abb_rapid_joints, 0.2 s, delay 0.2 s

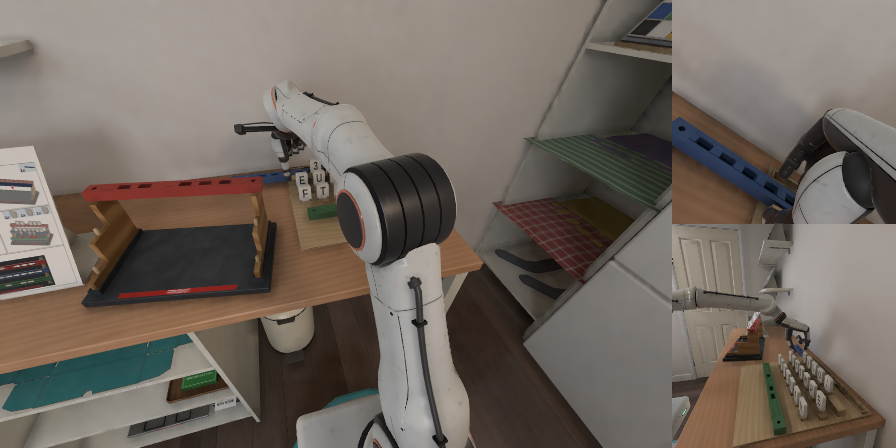R joints -10 21 77 -25 44 7, 799 116 77, 15 -1 -99, 99 -2 15, 25, tips 21 34 177, 21 99 178, 9 62 105, -14 57 94, -30 56 85. Torso joints 284. Base. Camera 24 137 498, 73 -18 -66, -23 -97 0
MoveAbsJ [-9.9,20.9,76.8,-24.9,43.9,7.2], vmax, fine, tool0;
g_MoveTo 24.8;
Set_thumb [21.3,34.2,177.0];
Set_index [21.4,98.7,178.2];
Set_middle [9.1,61.8,105.4];
Set_ring [-13.9,56.7,94.0];
Set_little [-30.0,55.8,84.9];
Set_torso [284.3];
Set_base [0.0,0.0,0.0];

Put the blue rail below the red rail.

MoveAbsJ [-10.0,20.5,78.3,-25.2,42.1,8.6], vmax, fine, tool0;
g_MoveTo 23.9;
Set_thumb [23.7,37.7,177.5];
Set_index [22.3,101.0,178.2];
Set_middle [9.1,61.8,105.5];
Set_ring [-14.0,57.3,93.7];
Set_little [-29.7,55.9,85.1];
